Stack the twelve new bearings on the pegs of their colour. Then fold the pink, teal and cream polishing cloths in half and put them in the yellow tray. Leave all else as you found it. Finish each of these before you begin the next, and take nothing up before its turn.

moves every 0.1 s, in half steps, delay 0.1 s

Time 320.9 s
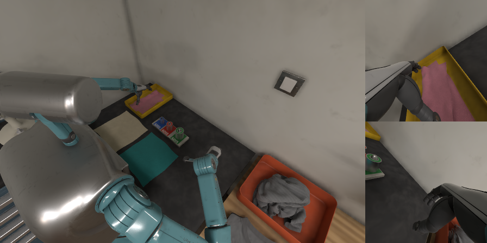C550 R534688347508599511556486581058t515510625i521583626m504583625e524660250 L430710483505600502452505413096t515536607i521371607m505371609e353642429

L505554515499516504500
L504550511500510503500
L500536506502506501500
L500518503
L500508500
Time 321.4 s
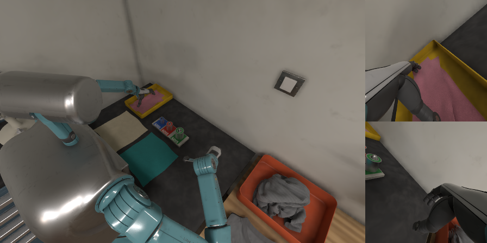C550 R534689347508599511556486581058t515510625i521583626m504583625e524660250 L432721486501600501441502420096t515536607i522371607m505371609e360645429

hold
hold
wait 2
L500502500
hold
L500502500
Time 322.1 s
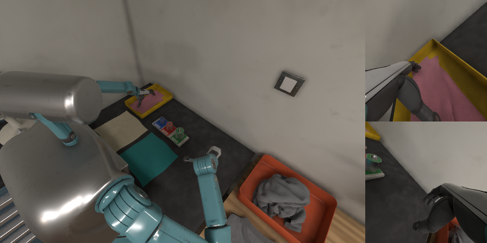C550 R534688347508599511556486581058t515510625i521583626m504583625e524660250 L432723486501600502440502420096t515536607i522371607m505371609e361646429

L500502500
L500504500
hold
L500502500
L500502500
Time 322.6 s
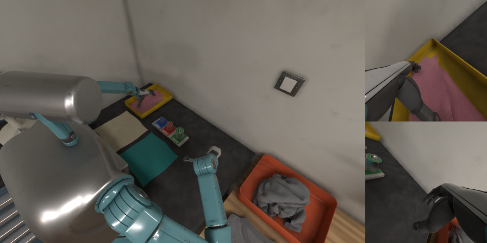C550 R534688347508599511556486581058t515510625i521583626m504583625e524660250 L432723486501600502440502420096t515536607i522371607m505371609e361646429

hold
L499502502
hold
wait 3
L500502500
L500504500
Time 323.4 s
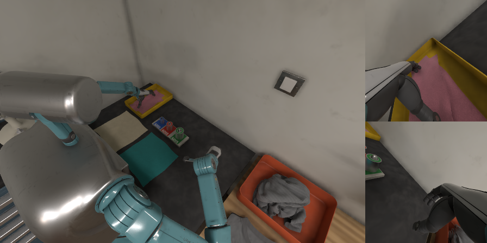C550 R534688347508599511556486581058t515510625i521583626m504583625e524660250 L431724486501600502440502420096t515536607i522371607m505371609e361647429

hold
L500502500
L500504500
hold
L500504500
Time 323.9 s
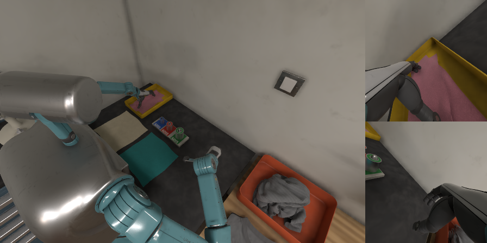C550 R534688347508599511556486581058t515510625i521583626m504583625e524660250 L431725486501600502440502420096t515536607i522371607m505371609e361647429

hold
L500504500
hold
L500504500
hold
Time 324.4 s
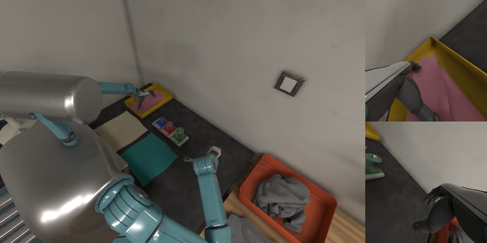C550 R534688347508599511556486581058t515510625i521583626m504583625e524660250 L431726486501600502440502420096t515536607i522371607m505371609e362647429

hold
Lt500499500
L500502500499500502500
hold
L502502501499498502500
L504502501499496502500
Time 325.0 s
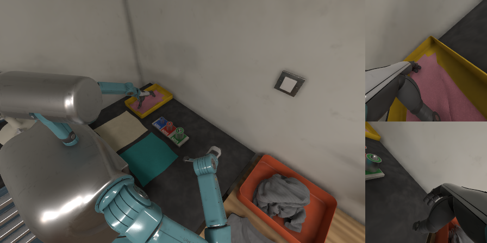C550 R534689347508599511556486581058t515510625i521583626m504583625e524660250 L431726486500600501441501420096t515535607i522371607m505371609e363648429

L506502502500492500500
L507502504500488500500m499500500
L507502504500486500500
L507502504500484500500m499500501
L507502504500484500500
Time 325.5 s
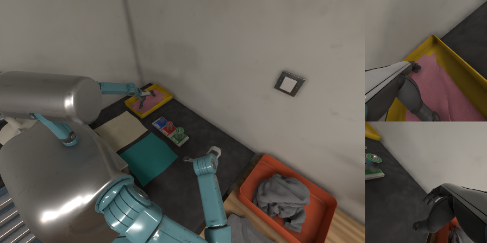C550 R534688347508599511556486581058t515510625i521583626m504583625e524660250 L433726487500600500447500415096t515535607i522371607m504370608e365648429

L509504502500486500500
L506504502500490500500
Lt501500501
hold
hold
